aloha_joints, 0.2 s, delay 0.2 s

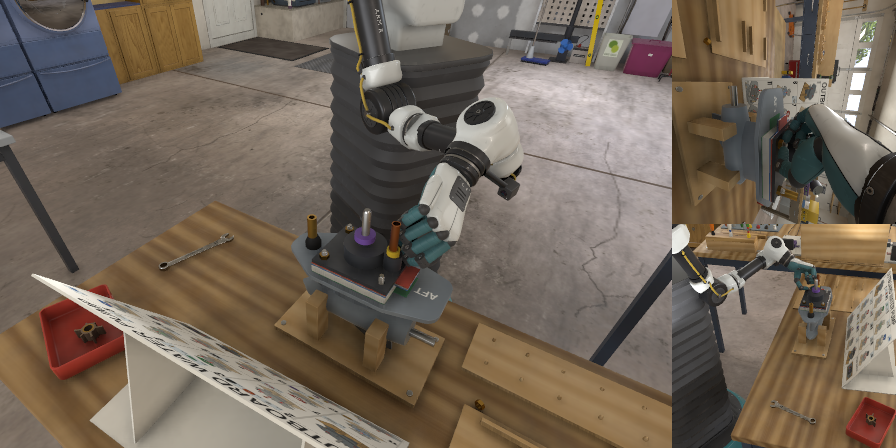R joints 16 -4 83 -57 -81 12, 460 -356 198, -34 -63 -70, 88 -47 0, 1, tips 17 35 106, 19 58 108, 6 43 69, -9 40 61, -21 39 55. Torso joints 450. Base. Camera 781 -631 562, -70 38 -61, 47 89 1
[0.288, -0.068, 1.457, -0.994, -1.414, 0.205, 0.01, 0.017, 0.035, 0.106, 0.019, 0.058, 0.108, 0.006, 0.043, 0.069, -0.009, 0.040, 0.061, -0.021, 0.039, 0.055, 0.450, 0.000, 0.000, 0.000]

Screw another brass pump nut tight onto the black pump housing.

[0.077, 0.004, 1.768, -0.657, -1.104, -0.251, 0.08, 0.018, 0.031, 0.107, 0.019, 0.062, 0.108, 0.006, 0.043, 0.070, -0.009, 0.040, 0.062, -0.021, 0.039, 0.056, 0.450, 0.000, 0.000, 0.000]
